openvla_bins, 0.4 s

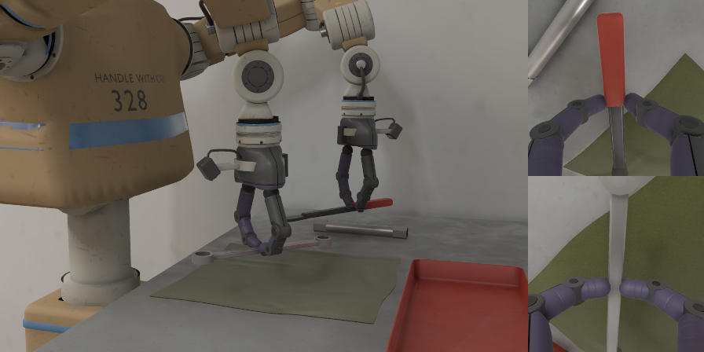R -4 105 841, 2 99 16, -50 -13 86, 7, tips 0 -13 129, 0 10 130. L 160 45 1102, -1 99 13, 42 12 -90, 15, tips 0 15 145, 0 -16 146. Base. Camera 286, 0 -99 -15

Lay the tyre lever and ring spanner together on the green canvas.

149 127 163 130 57 115 0 128 128 128 128 128 128 118 125 132 127 60 121 0 128 128 128 128 128 128 128 128 128
